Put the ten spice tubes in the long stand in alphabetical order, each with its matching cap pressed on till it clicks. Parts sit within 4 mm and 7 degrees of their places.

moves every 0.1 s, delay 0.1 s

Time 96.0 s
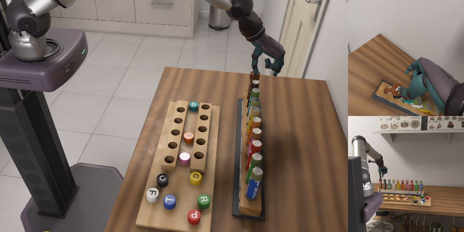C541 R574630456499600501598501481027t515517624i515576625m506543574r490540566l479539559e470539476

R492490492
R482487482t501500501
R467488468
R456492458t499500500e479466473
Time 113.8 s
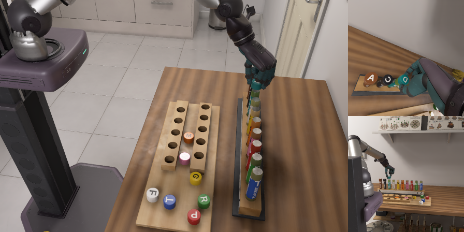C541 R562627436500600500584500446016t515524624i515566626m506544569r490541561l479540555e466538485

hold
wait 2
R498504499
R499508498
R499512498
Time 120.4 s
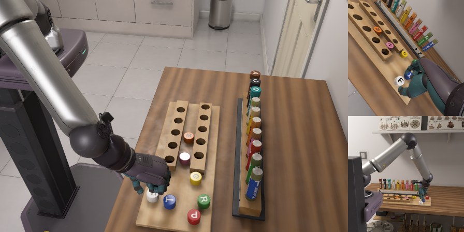C541 R487654363500600500598500519028t515517625i515577626m506543574r491540566l479539559e415535389

hold
R499512502t500506500i500494500
R499523502
R499525502t500506500i500494500
R499515501t500506500i500494500
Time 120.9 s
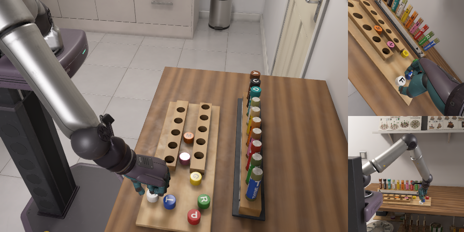C541 R487658364499600500598501519022t515521625i515572626m506543574r491540566l479539559e415538387

R499506501t500506500i500494500
Rt500506500i500493500
Rt501504499i501495499m500500499
Rt501505498i501494498m500500497r499500498l500500498
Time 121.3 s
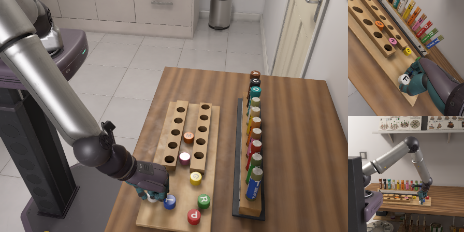C541 R487662364500600500598500519015t514526625i515569626m507543574r491540566l479539559e415541385

Rr500500497
Rm500500497l501500497
Ri500496499m500500497r500501498l501501498
hold
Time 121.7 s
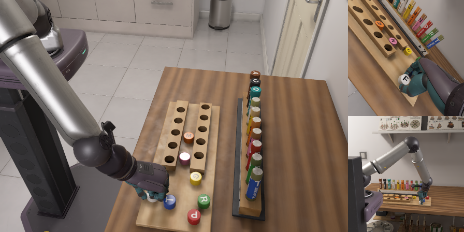C541 R487662364500600500598500519015t515525624i515568625m507544571r490540563l479539557e415541385

R499493501
R499482501m500500499r500500498l500500499
R504471504
R511466511
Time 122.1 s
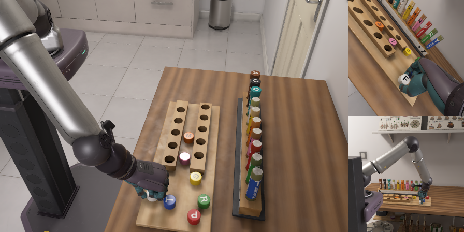C541 R487660364500600500598500519015t515525624i515568625m507544569r490541562l479540556e415539386

R522465520
R532464528
R539464534e524475529
R543465538e526477531
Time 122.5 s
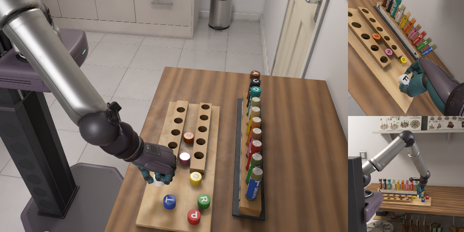C541 R493649368500600500598500519015t515525624i515568625m507544568r490541560l479540555e418531393

R544466539e527480532
R545467539e526483532
R546470539500500499500e527486531
R548476541
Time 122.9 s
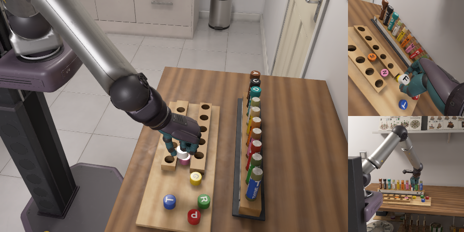C541 R508638381499600500598501519015t515525624i515568625m507544568r490541560l479540555e427524403

R549482543
R550486543
R550488543
R550489543
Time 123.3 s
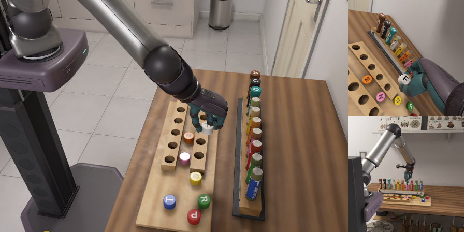C541 R524631395500600500598500519015t515525624i515568625m507544568r490541560l479540555e437521413

R550490544
R551491544
R551493544
R550495543
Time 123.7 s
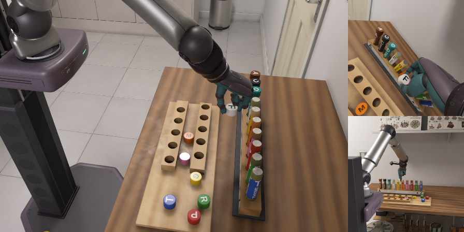C541 R542627409500600500598500519015t515525624i515568625m507544568r490541560l479540555e448523423

R544497539
R535501532
R523503521
R512503511
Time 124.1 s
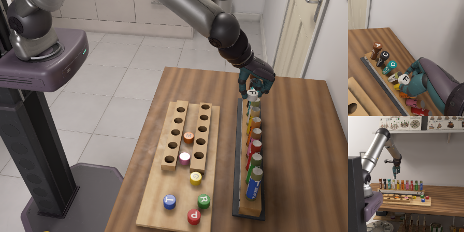C541 R557627423500600500598500519015t515525624i515568625m507544568r490541560l479540555e458527432

hold
hold
hold
hold
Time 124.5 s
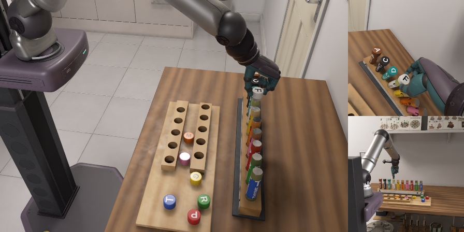C541 R560627426500600500598500519015t515525624i515568625m507544568r490541560l479540555e461529434

hold
R498499499
R498499498
hold
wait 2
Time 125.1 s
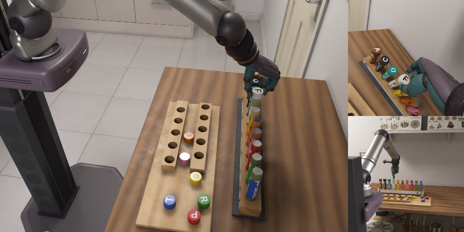C541 R560627425500600500598500519015t515525624i515568625m507544568r490541560l479540555e460529434

R499504499t499505499i501495499
R499508499
R499512499
R499512500
R499512500
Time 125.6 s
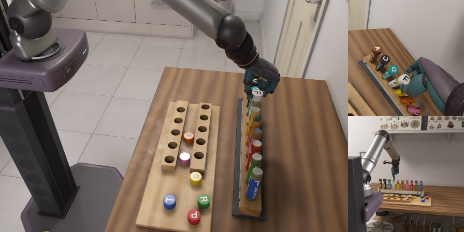C541 R560630425500600500598500519015t514526624i515568625m507544568r490541560l479540555e461530433

R499511500
R499508499
Rt502505499
hold
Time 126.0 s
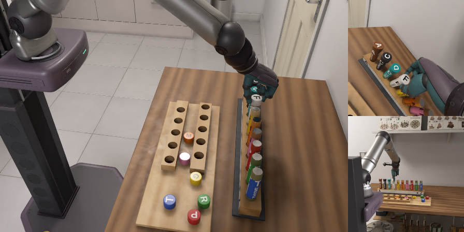C541 R560634425500600500598500519015t514526624i515568625m507544568r490541560l479540555e462532432

R498500500
hold
hold
R499498500t500502500i500497500
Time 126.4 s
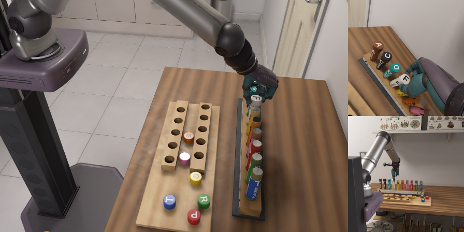C541 R560634425500600500598500519015t515526624i515568625m507544568r490541560l479540555e462532432

R499497500t499500500i500499500
R499496500t500498500i500502500
R499494500t500496500i500504500
R501487500t500493500i500508500m500500502r500500501l500500501
R505481501t501494500i500506500m500500504r500500502l500500502
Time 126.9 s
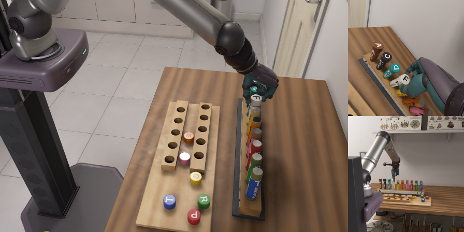C541 R560633425500600500598500519019t514523624i515570626m507544568r490541560l479540555e462532432

R515482502m500500504r500500504
R523489504m500500503r500500504l500500502
R522497503m500500502r500500502l500500502
R513504502r500500502
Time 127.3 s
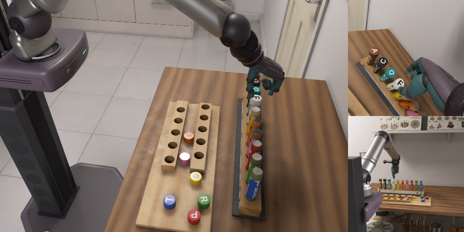C541 R564628426500600500598500519027t515518624i515576626m507543573r490540564l478540557e463532435

R503509500
R498513500l500499501
R497515500
R496520500
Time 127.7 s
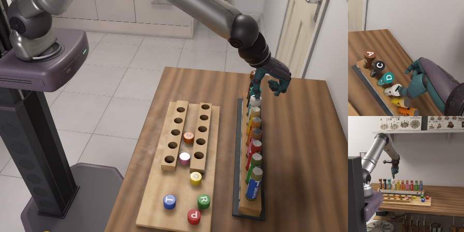C541 R568629426500600500598500519027t515517624i515576626m507543574r490540566l478540559e466535435

Rt499500500
R497519500l501500500
Rt499500501
hold
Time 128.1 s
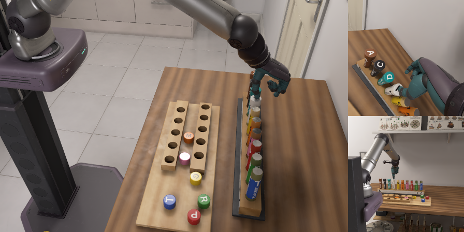C541 R568630426500600500598501519027t515518623i515576626m507543574r490540566l478539559e467536436

hold
R498506500t500500502
R498494499
R491486492501501498500t500499502e489487498
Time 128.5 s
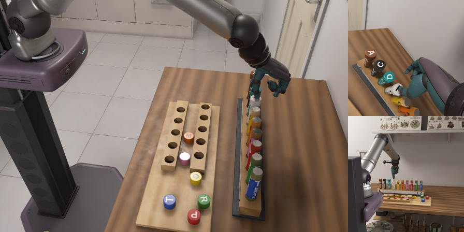C541 R568630426498600500598502519027t515518624i515576626m507543574r490540566l479539559e467536436

R481481483501503498500
R467481470500505498500t500500499
R456487461500507499500
R450498455500508499500
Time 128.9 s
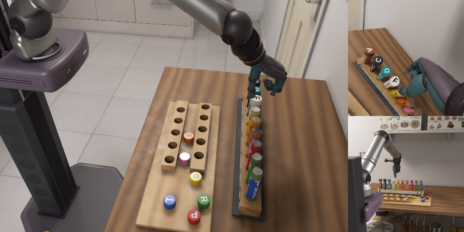C541 R561625420500600500599500515027t515518625i515576626m507543574r490540566l479539559e462531435

R449506454500509500500
R450515455500510500500
R452522457500510500500
R454529458500511500500
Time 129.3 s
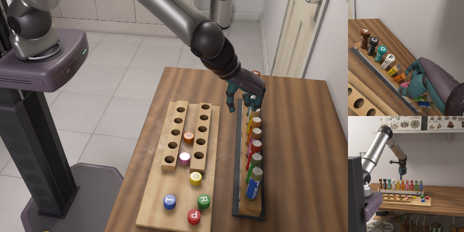C541 R545627405500600500600500505027t515518624i515576626m507543574r490540566l479539559e452524427

R455534459500511500500
R456536460500511501500
R457537460500510500500
R457538461500509500500
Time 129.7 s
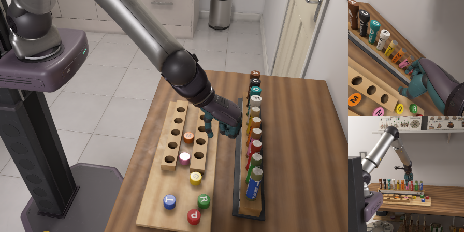C541 R530638391500600500600500492027t515518624i515576626m507543574r490540566l479539559e445525416

R458538463500508500500
R465534469500507500500
R474528477500505500500
R485518487
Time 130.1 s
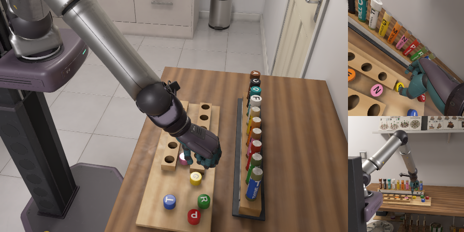C541 R517651378500600500598500483027t515518624i515576626m507543574r490540566l479539559e437531402

hold
hold
hold
hold
hold
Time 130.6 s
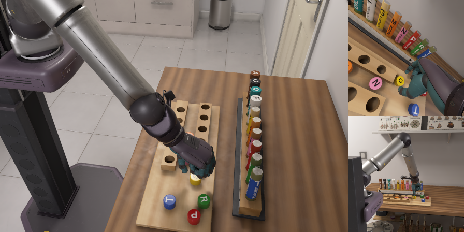C541 R515654376500600500598500481027t515518624i515576626m507543574r490540566l479539559e434535397

hold
R500499502
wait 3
R499499500
hold
R499501500t500505500i500495500
R499512501
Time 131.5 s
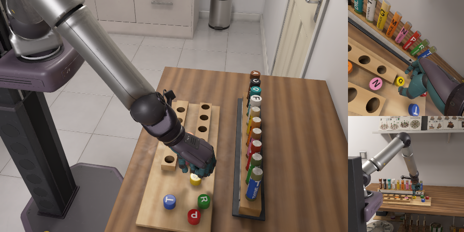C541 R515654376500600500598500481027t515518624i515576626m507543574r490540566l479539559e434535397

R499523501i500495500
R499523501t500504500i500494500
R499515501t500504500i500494500
R499506501t500504500i500494500
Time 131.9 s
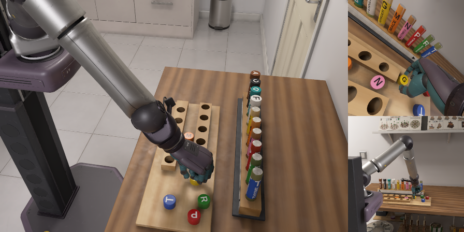C541 R515661376500600500598500481018t515523624i515569626m507543574r490540566l479539559e434539393

Rt500501500i500498500
Rt500504499i500495499m500500499r500500499l500500499
Rm500500497r500500497l500500498
Rt501505499i501493498l500500497
Rt500505499m500500497r500500497
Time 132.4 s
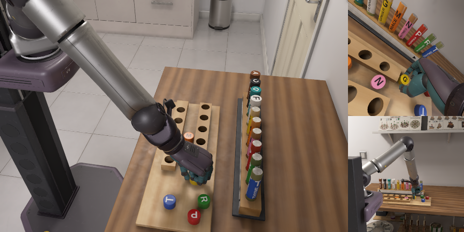C541 R515662376500600500598500481016t515524624i515567626m507544572r490540564l479539558e434541392

Ri501494499m500500497r499500498l500501498
Rr499501498
R499493501
R499482501
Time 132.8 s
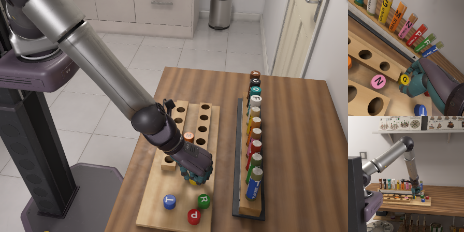C541 R515662376500600500598500481016t515524624i515567626m507544569r490541562l478540555e434541392

R503470504
R510463510
R520459519
R529457527
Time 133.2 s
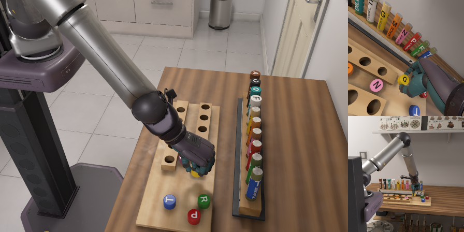C541 R517652378500600500598500481016t515524624i515567626m507544569r490541561l478540555e435535397

R536455532e532471559
R539455535e532475562
R540455536
R540457536
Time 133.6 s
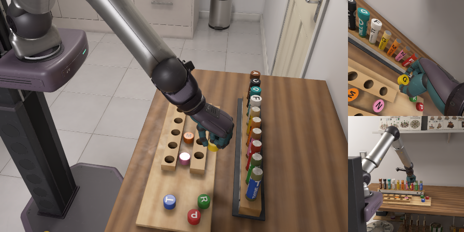C541 R529638388500600500598500481016t515524624i515567626m507544569r490541561l478540555e444525415

R542459537
R543464538
R545473540
R547485542
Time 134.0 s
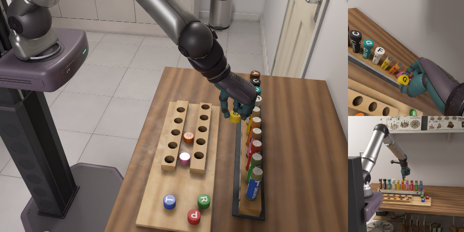C541 R543625401500600500598500481016t515524624i515567626m507544569r490541561l478540555e451521434

R543500538
R533513530
R520516518
R508511508
